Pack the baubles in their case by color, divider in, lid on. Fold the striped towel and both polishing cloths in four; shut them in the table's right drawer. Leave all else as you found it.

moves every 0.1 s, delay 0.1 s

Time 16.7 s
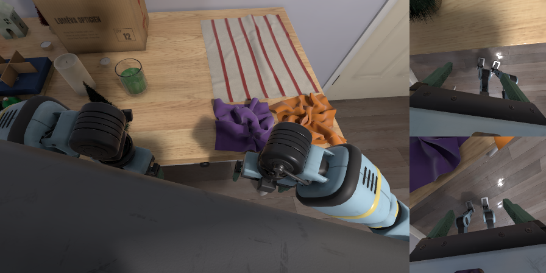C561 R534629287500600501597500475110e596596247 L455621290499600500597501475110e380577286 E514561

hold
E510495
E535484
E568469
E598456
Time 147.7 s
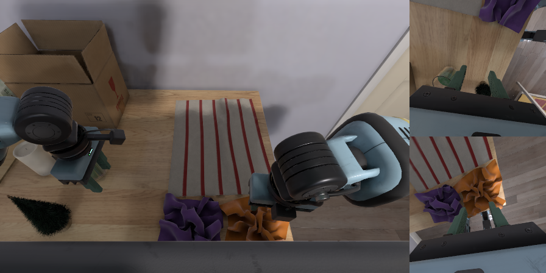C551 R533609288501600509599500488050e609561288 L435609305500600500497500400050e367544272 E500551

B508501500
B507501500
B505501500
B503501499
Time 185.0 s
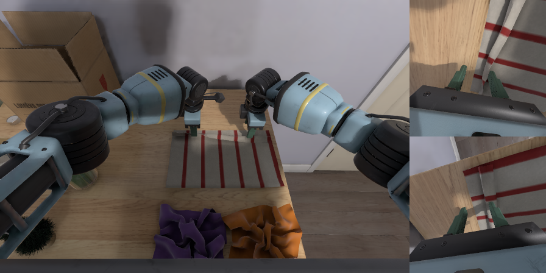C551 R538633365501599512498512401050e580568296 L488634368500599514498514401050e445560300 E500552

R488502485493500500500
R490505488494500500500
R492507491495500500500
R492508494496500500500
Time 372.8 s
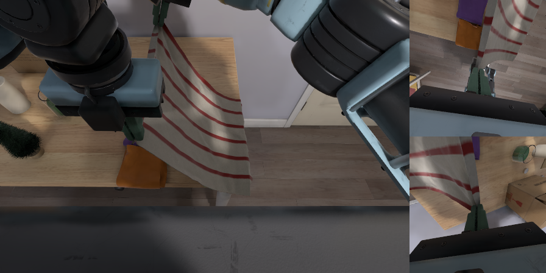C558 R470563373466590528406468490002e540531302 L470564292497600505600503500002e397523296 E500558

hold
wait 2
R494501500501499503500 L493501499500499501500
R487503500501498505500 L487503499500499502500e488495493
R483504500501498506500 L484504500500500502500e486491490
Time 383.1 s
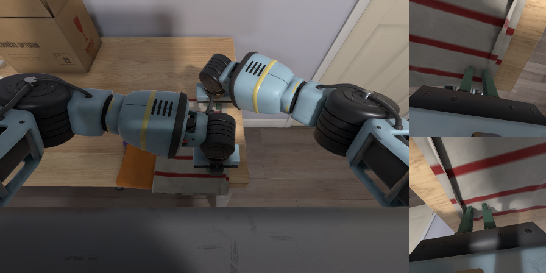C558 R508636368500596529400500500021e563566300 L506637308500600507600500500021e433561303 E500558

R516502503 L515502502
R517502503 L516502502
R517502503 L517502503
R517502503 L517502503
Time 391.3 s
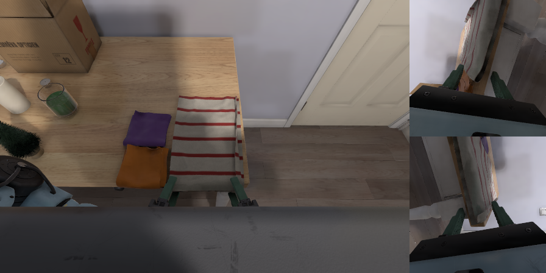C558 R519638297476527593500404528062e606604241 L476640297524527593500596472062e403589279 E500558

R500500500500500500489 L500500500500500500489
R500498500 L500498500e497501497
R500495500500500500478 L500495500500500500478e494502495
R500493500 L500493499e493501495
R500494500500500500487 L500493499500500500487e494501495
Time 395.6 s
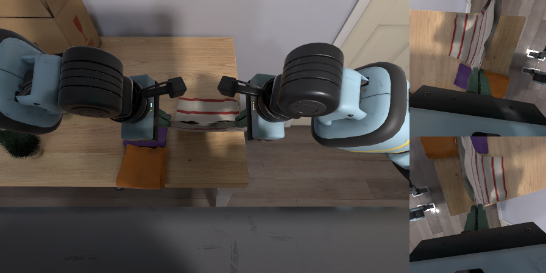C558 R519589316476592532500467594003e600574286 L476590316524591532500533406002e386543290 E500558

R501494486486500500500e503480508 L500494485486500500500
R501498484487500500500e504483506 L500497484487500500500
R501500481488500500500e504487504 L500500482488500500500
R501501479488500500500e503492501 L501502479488500500500
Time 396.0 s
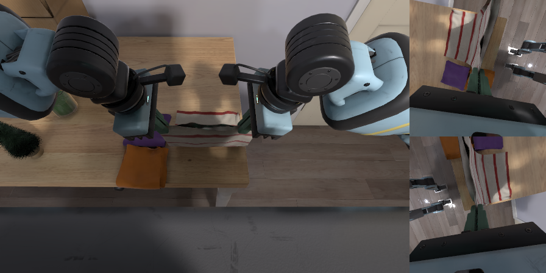C558 R519587309476596514500486599003e601566289 L476588309524596514500514401002e387541290 E500558

R501501477488500500500e504492500 L501502476488500500500
R501503476488500500500e505492500 L501503475488501500500
R501503475488500500500e504496499 L501503474488501500500
R501504475489500500500 L501504475489500500500
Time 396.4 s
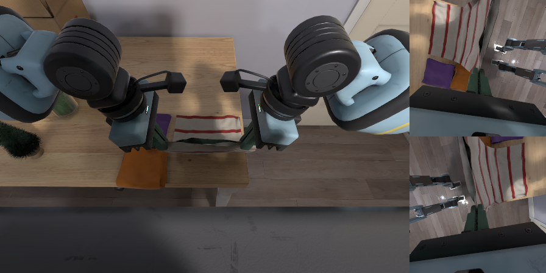C558 R520588299476597497500503600003e603564289 L476590298524597496500496400002e387543291 E500558

R501505475490500500500 L500505476490500500500
R501507475490500500500 L500508476490500500500
R500508476491500500500 L500509476491500500500
R500511475491500500500 L501511475491500500500
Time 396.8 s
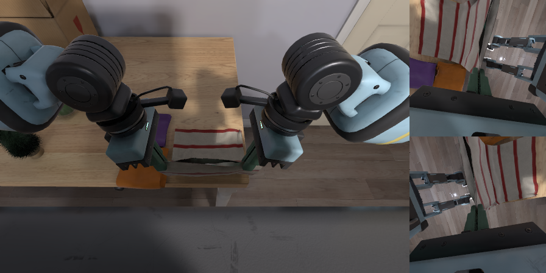C558 R520591288476595483500518598003e604567287 L476593288524595483500482402002e387546290 E500558

R501511477491500499500 L500511476491500500500
R501507485494500500500 L500507485
L500502495498500500500
L500500500
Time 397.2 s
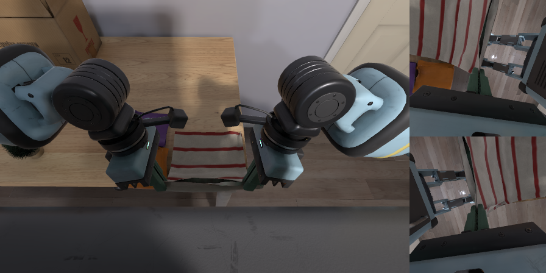C558 R520594281476594475500526597003e605570285 L476596281524594475500474403002e387549290 E500558

hold
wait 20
R500500499 L500500499
R500501495498500500500 L500501495498500500500
R500502491497500500500 L500502491497500500500
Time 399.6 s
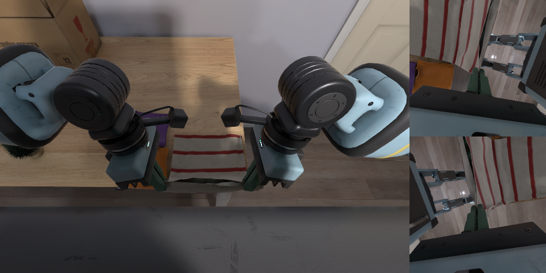C558 R520594281476594475500526597003e604570285 L476596281524594475500474403002e387549290 E500558

R500503492496500500500 L500503492497500500500
L500503496497500500500
R500502506498500499500 L500502506
R500502516 L500501516
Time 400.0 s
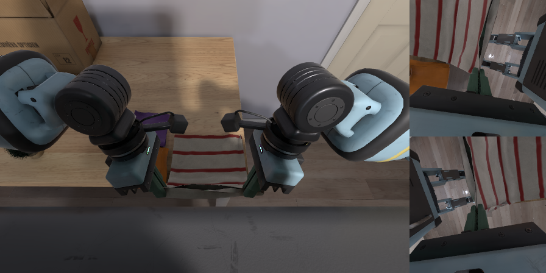C558 R520595279476592471500530595003e604571284 L476597279524592471500470405002e387551289 E500558

R500501524501500500500 L501501524
R501501528 L501501528501500500500e505495504
R501503526 L501503526
R500505523 L500505524
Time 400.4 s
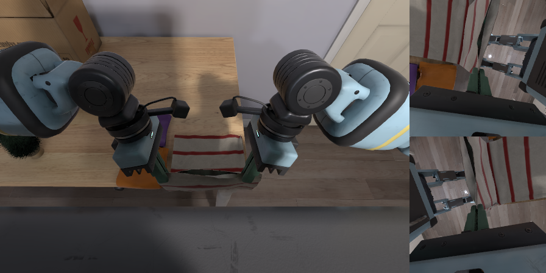C558 R520596289476593471500530595003e603570286 L477597289524593471500470405002e388550291 E500558

R500508521500500500500 L500508522
R500510521499500500500 L500509521499500500500
R501511520 L501511520
R501512520 L501512520
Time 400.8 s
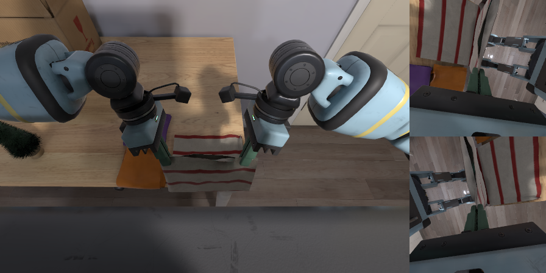C558 R520600299476592470500531595003e601571287 L477601299524592470500469405002e391552292 E500558

R500513520499500500500 L500512520499500501500
R500514520497500500500 L500513520497500500500
R500515520497500500500 L500516519497500500500
R501517519497500500500 L500517519497499500500
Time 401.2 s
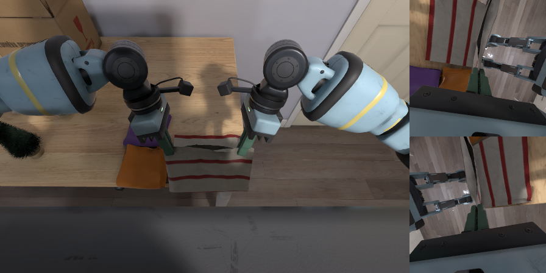C558 R520606307476591467500534594003e598572288 L477607307524591467499466406002e395555294 E500558

R501517518497500500500 L501517519497500500500
R500517517497500500500 L501517518497500500500
R500518517497500499500 L501517516497500500500
R500518516497500499500 L500517516497500500500e513505505
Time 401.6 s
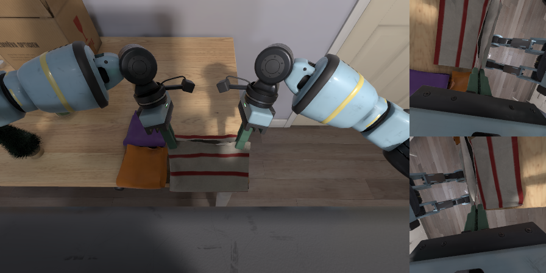C558 R521613315476590463500538592003e593574289 L477614315524590463500462408002e400559295 E500558

R501517515497500500500 L500518515497500500500e514505505
R501517515497500500500 L501518515497500500500
R500518514497500500500 L501518514496500500500
R500519513496500500500 L500518513496500500500
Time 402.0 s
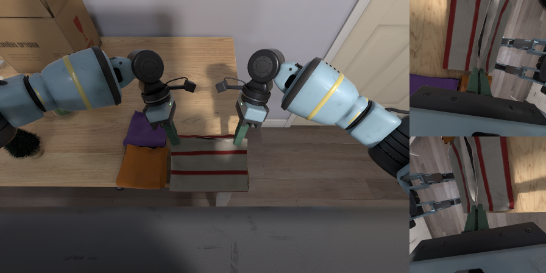C558 R521621322476588458500543590003e587575291 L477622322524587458499457410002e407562297 E500558

R500519512496501500500 L500519512497499500500
R500519511497501500500 L500519511497500501500
R500519510498500500500 L500519510497500501500
R500518509497500500500 L500518509497500500500
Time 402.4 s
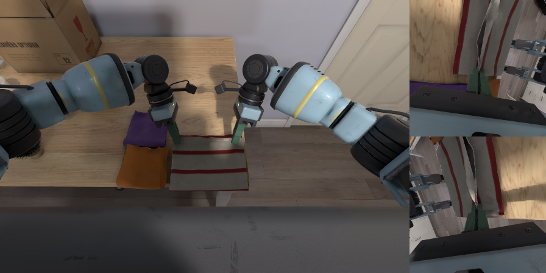C558 R521629327476585453500548588003e580577293 L477630327524585453500452412002e415566298 E500558

R500511505 L500512505
hold
L500500500
hold
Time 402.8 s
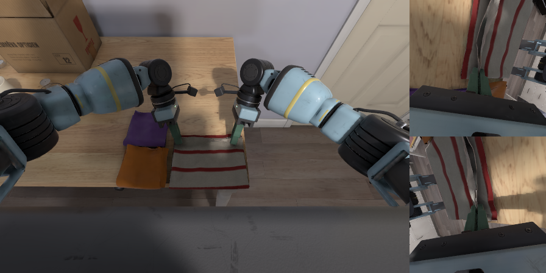C558 R521633329476584452500550587003e578577293 L477634329524584452500450413002e418567298 E500558

hold
R500501503 L500501503
R500502505500500500515 L500501505500500500514
R500501505501500500506 L500500505500500500506
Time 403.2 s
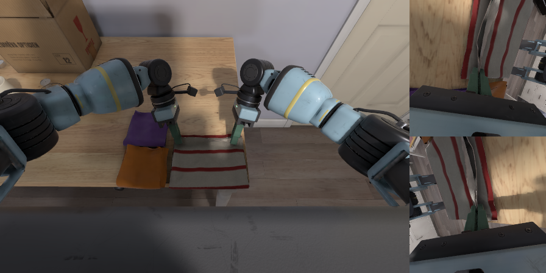C558 R521633330475584451500550587003e577577293 L477635330524584452500450413003e419567299 E500558

R500499505502500500510 L500499505502500500505
R500497505502500500500 L501498505
R500497505503500500508 L500497505503500500505
R500498507505500500500 L500498506504500500500
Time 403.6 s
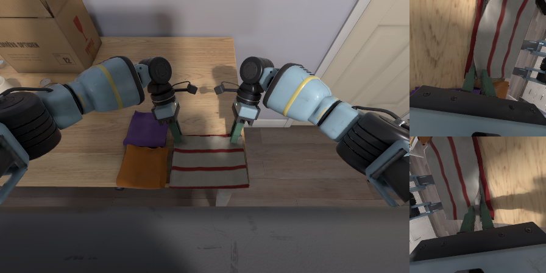C558 R521633332475585454500548588017e577576294 L477634332524585453500452412016e419567299 E500558

R500498508506500500500 L500498508506500500500
R500498509506500500500 L500498509507500500500
R500498509507500500503 L500497510507500500504
R500496510508500500500 L500496510508500500500e493492502
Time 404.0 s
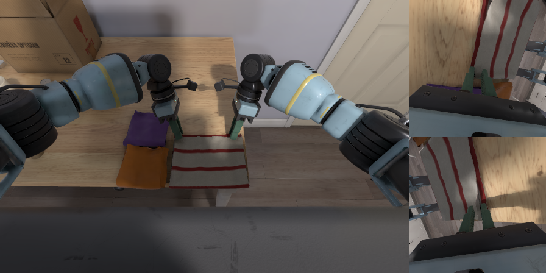C558 R521632336476589461500540592020e578575294 L477633335524589461500460408020e417565299 E500558

R500494510509500500500e509493502 L500494510509500500500
R500492510509500500500e510492501 L499491510509500500500
R500489508509500500506 L499490508509500500505
R501490505511500500500 L498490505511500500500
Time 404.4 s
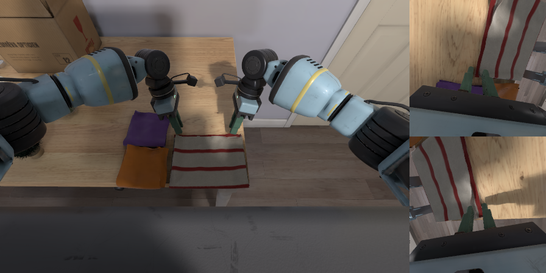C558 R521629340476593474500527596026e582573294 L477630340524593473500473404025e413561299 E500558

R501490502513500500503 L497489502513499500503
R502490498514500500500 L494489498514499500500
R503490496514500500503 L491489496514500500503
R504489493513500500500 L488489493514501500500
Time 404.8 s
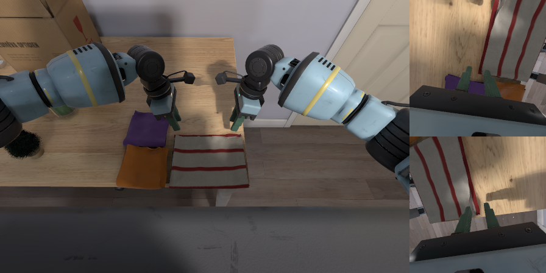C558 R522624340476597493500507600032e592572291 L475625340524597493500492400031e402558296 E500558

R505488491513500501503 L485489491513500500504
R506488488513500501500 L483488487513500500500
R506489486512500500500 L484488486512500499500
R503493490508499500500 L490492490508500499500
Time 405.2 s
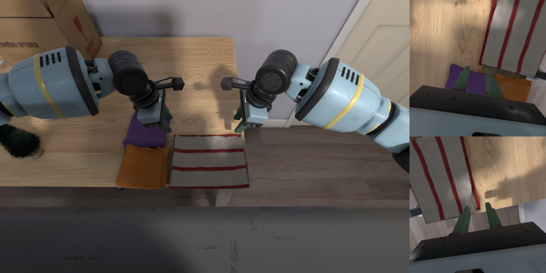C558 R524619336476596513501487599035e602572286 L469620335524596513500513401035e389555290 E500558

hold
R501500501500500500500
hold
R500500500 B499500500
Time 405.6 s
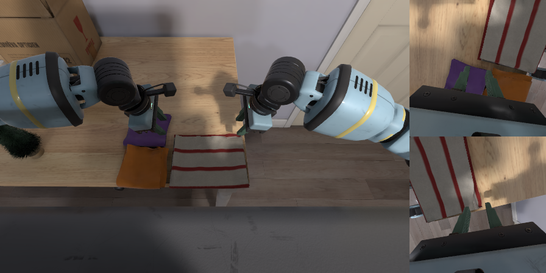C558 R525618334476596517500482598035e603572285 L467619334525595517500518402035e387555288 E500558

B492502500
B478507501
B463511501
B453514502
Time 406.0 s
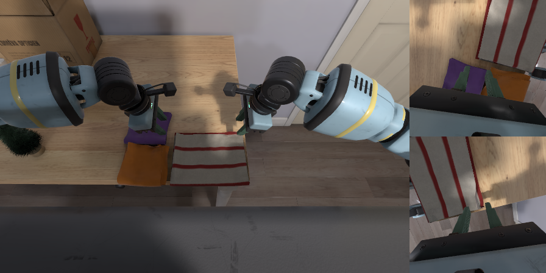C558 R524618333476596516500483599035e602572281 L467619333524596516500517401035e386555284 E500558

B449516502
L500500500 B451516502
B459513501
B471509501
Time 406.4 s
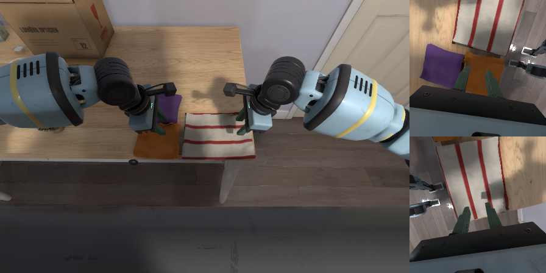C557 R525618334476596517500482598035e603572283 L467619334525595517500518402035e387555287 E500558

B487504501
hold
hold
hold
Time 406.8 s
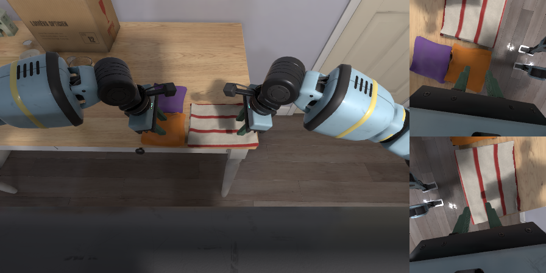C558 R524618334476596517500482598035e603572285 L467619334525595517500518402035e387555289 E500558

hold
hold
hold
hold
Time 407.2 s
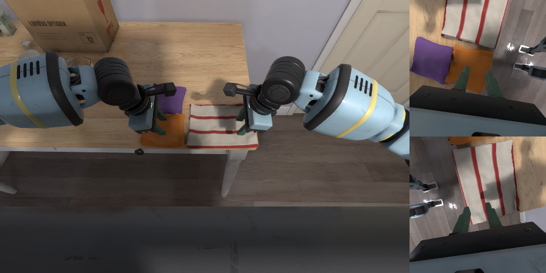C558 R525618334476596517500482598035e603572285 L467619334525595517500518402035e387555289 E500558

hold
hold
L491501490506500500500
L482503481512500500503
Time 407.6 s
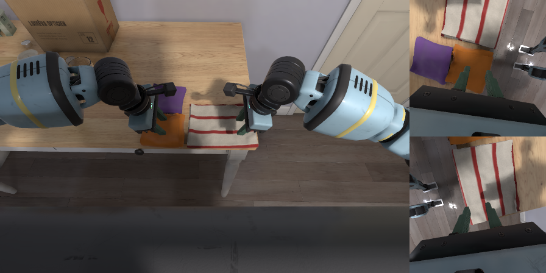C558 R524618334476596517500483598035e603572285 L467619334525595518500519402035e385555287 E500558

L479505476515500500500
L481506478515500500500
L482508481514501500500
L482509483514501500500
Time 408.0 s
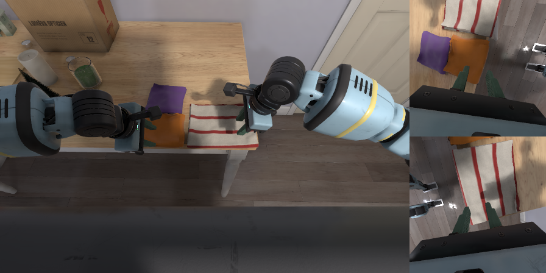C558 R525618334476596517500483598035e603572285 L458621324524589538500540408038e373558275 E500558

L483510486514500500500
L484511488514500500503
L485512491514500500500
L485514492515500500500
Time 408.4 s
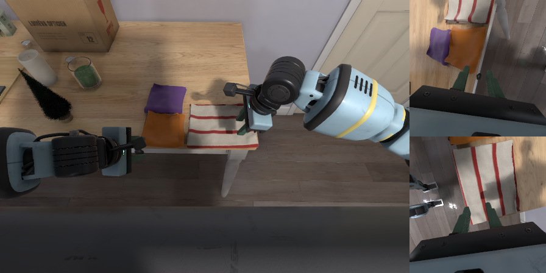C558 R524618334476596517500483598035e603572285 L451626318525579556499558418041e366562263 E500558

L485517493515500500500
L486520494514500500500
L486523495514500500500
L487524495515500499503e499515483
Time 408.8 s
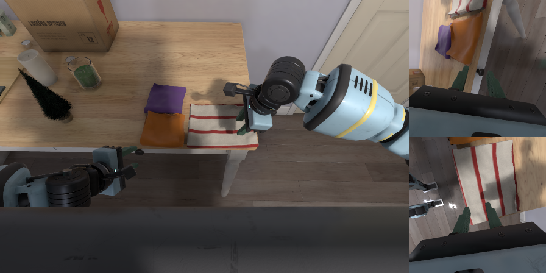C558 R524618334476596517500483598035e603572285 L444634315525566571499574433041e364568253 E500558

L487525495515500499500e502516486
L489524497515500500500
L490523498515500500500
L491522500514500500500
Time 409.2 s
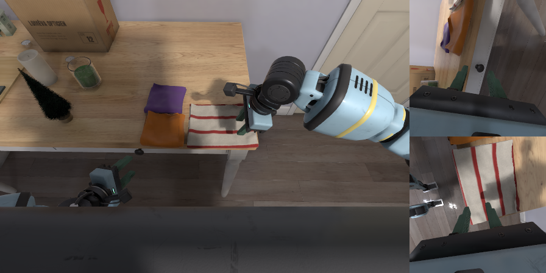C558 R524618334476596517500483598035e603572285 L439644313525548584500587450044e365576248 E500558

L492522503515500500500
L494520507516500500500
L495519510516500500500
L495519514516499500500
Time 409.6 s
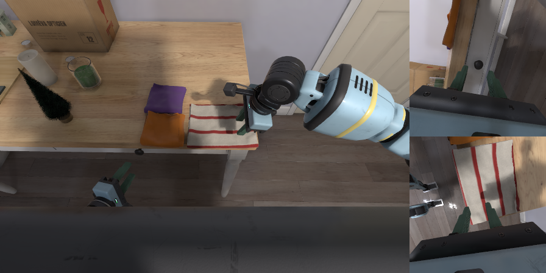C558 R525618334476596517500483598035e603572285 L435654315525528593500596472044e372586246 E500558

L495519517516499500500
L497517517515500500500
L498510511509500500500
L499504503503500501500
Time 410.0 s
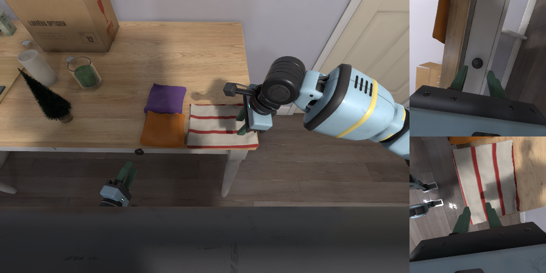C558 R525618334476596517500483598035e603572285 L434661322526506597500600494044e382596248 E500558

hold
hold
hold
hold
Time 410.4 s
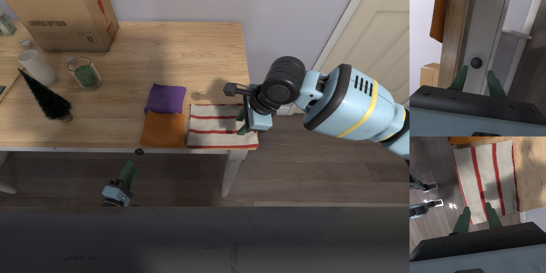C558 R524618334476596517500483598035e603572285 L434662322525505597500600495044e382596249 E500558

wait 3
L502500511e504500508
L504500521e508501513
L506499525e510502513
L506500524e510502512
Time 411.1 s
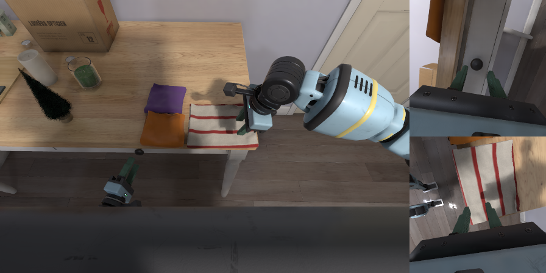C558 R524618334476596517500483598035e603572285 L435662328525505597500600495044e384596253 E500558

L506500524
L506500522
L503499514
hold
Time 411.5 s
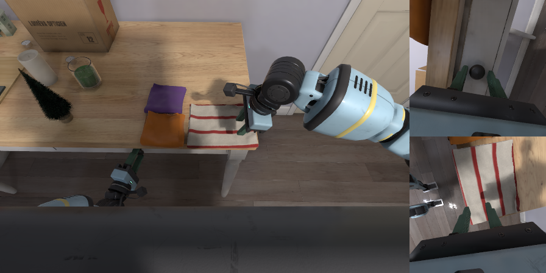C558 R524618334476596517500483598035e603572285 L437662338525505597500600495044e388597257 E500558

hold
hold
L500500500500500500460
L500500500500500500460
L500500500500500500460
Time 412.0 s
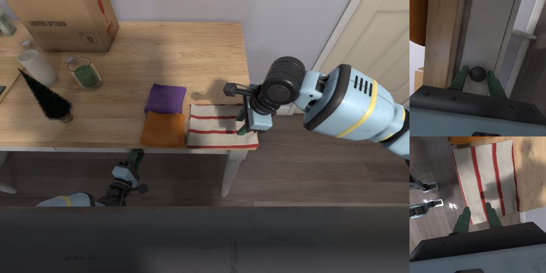C558 R524618334476596517500483598035e603572285 L437662338525505597500600495037e388597257 E500558

L500500500500500500466
hold
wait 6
L500500490
L500500479
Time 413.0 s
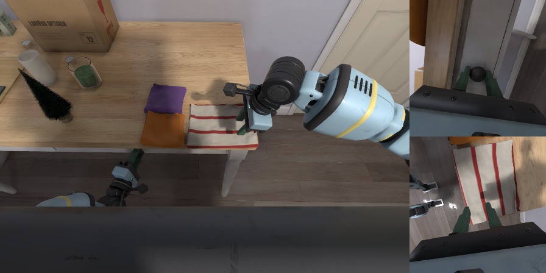C558 R524618334476596517500483598035e603572285 L437662337525505597500600495034e388597256 E500558

L500500471
L500501466
L500501466
L500501471
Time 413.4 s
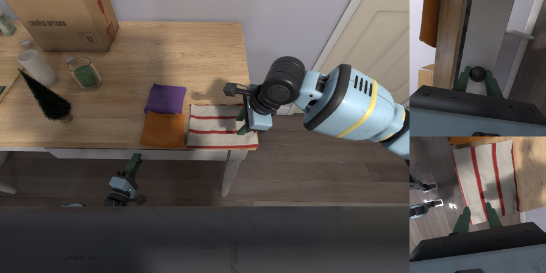C558 R524618334476596517500483598035e603572285 L437662326525505597499600495034e384597251 E500558

L500501475
L500501475
L500501473e494499492
L500501473e495499492
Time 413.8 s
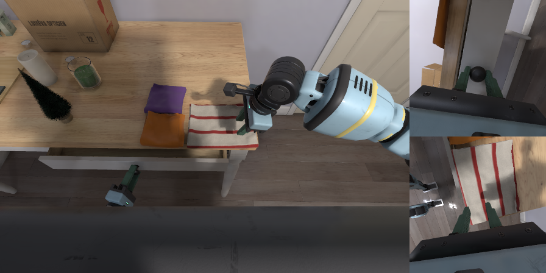C558 R524618334476596517500483598035e603572285 L437662316525505597499600495034e382597246 E500558

L500501473e495499490
L500501473e496500490
L500501473
L500501473
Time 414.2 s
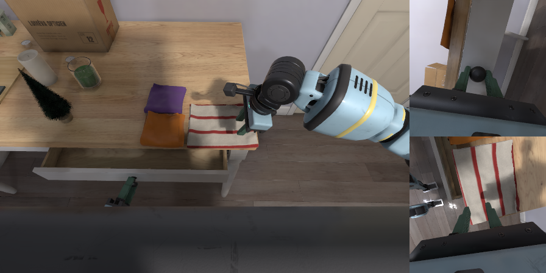C558 R524618334476596517500483598035e603572285 L437662305525505597499600495034e380597242 E500558

L500501473
L500501473
L500501473
L499501474
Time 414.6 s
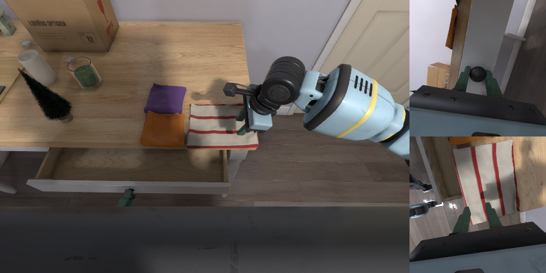C558 R524618334476596517500483598035e603572285 L436661295525504597499600496034e379597238 E500558

L500501483
hold
hold
L500501499
L500501498499500499506
